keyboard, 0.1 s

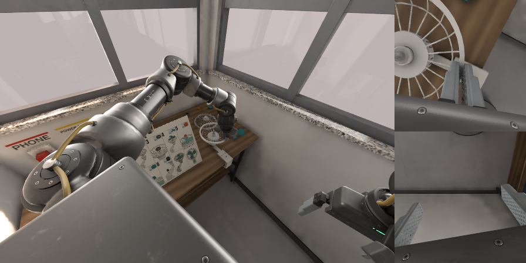R 312 373 57, 0 100 0, -77 0 64, 110. L 169 575 524, 18 95 27, 77 3 -64, 6. Base. Head 40 45. Camera 709, 0 70 71, 100 0 0

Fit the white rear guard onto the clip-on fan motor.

L> z18
